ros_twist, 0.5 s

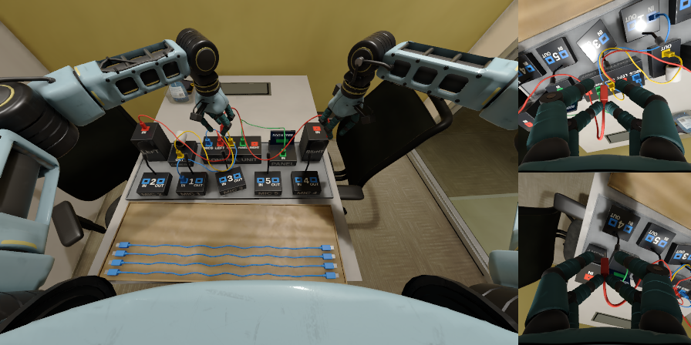R 541 -232 280, 4 0 -100, -38 93 -2, 25, tips 19 -21 131, 19 21 131, -19 9 128, -19 -9 129. L 556 124 281, 8 -1 -100, 34 94 2, 26, tips 19 21 131, 19 -21 131, -19 -9 130, -19 8 130. Base. Head 0 57. Camera 125 -1 686, 54 0 -84, 0 -100 0

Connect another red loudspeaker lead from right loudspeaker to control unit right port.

right_twist: {linear: {x: 0.136, y: -0.010, z: -0.050}, angular: {x: 0.09, y: -0.48, z: -0.47}}
right_gripper: {position: 0.026}
right_thumb: {thumb_x: 0.000, thumb_y: 0.000, thumb_z: 0.000}
right_index: {index_x: 0.000, index_y: 0.000, index_z: 0.000}
right_middle: {middle_x: 0.000, middle_y: 0.000, middle_z: 0.000}
right_ring: {ring_x: 0.000, ring_y: 0.000, ring_z: 0.000}
left_twist: {linear: {x: 0.113, y: -0.150, z: -0.091}, angular: {x: -0.08, y: -0.47, z: 0.46}}
left_gripper: {position: 0.026}
left_thumb: {thumb_x: 0.000, thumb_y: 0.000, thumb_z: 0.000}
left_index: {index_x: 0.000, index_y: 0.000, index_z: 0.000}
left_middle: {middle_x: 0.000, middle_y: 0.000, middle_z: 0.000}
left_ring: {ring_x: 0.000, ring_y: 0.000, ring_z: 0.000}
cmd_vel: {linear: {x: 0.000, y: 0.000}, angular: {z: 0.000}}
head: {pan: 0.00, tilt: 0.00}
